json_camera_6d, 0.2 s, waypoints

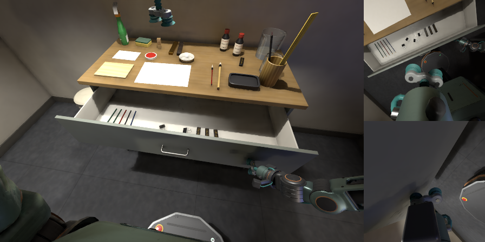R 300 200 681, -34 -11 93, 29 93 22, 40. L -48 -234 362, 12 63 77, 68 52 -52, 40. Camera 717, 0 -63 -78
{"right": {"position": [0.300, 0.200, 0.681], "rotation": [0.892, -0.345, 0.290, 0.291, 0.932, 0.215], "gripper": 0.040}, "left": {"position": [-0.048, -0.234, 0.362], "rotation": [0.726, -0.584, 0.362, 0.677, 0.516, -0.524], "gripper": 0.040}}

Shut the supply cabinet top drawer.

{"right": {"position": [0.310, 0.161, 0.713], "rotation": [0.897, -0.337, 0.284, 0.284, 0.935, 0.214], "gripper": 0.040}, "left": {"position": [-0.048, -0.235, 0.363], "rotation": [0.726, -0.584, 0.362, 0.677, 0.516, -0.525], "gripper": 0.040}}
